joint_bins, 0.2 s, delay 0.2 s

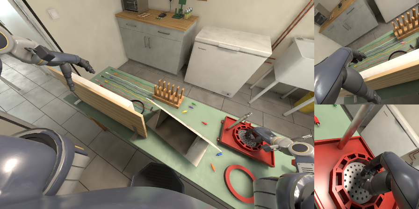R joints 106 53 -91 77 82 -48 -48, 404 -517 829, 9 -2 -100, 98 16 9, 7, tips 15 35 125, 24 57 125, 6 57 126, -10 43 56, -22 41 51. L joints 89 84 -52 107 91 -91 6, 402 379 1173, 0 0 -100, -98 18 0, 96, tips 15 12 123, 21 -106 124, 4 -106 125, -13 -107 122, -28 -104 102. Torso joints 620. Base. Camera 104 11 1471, 58 9 -81, 15 -99 0

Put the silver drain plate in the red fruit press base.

128 128 128 128 128 128 128 34 128 123 129 128 132 129 128 132 129 128 128 128 128 128 128 128 128 128 128 128 128 128 255 128 128 128 128 128 128 128 128 128 128 128 128 128 128 128 128 128 128 128
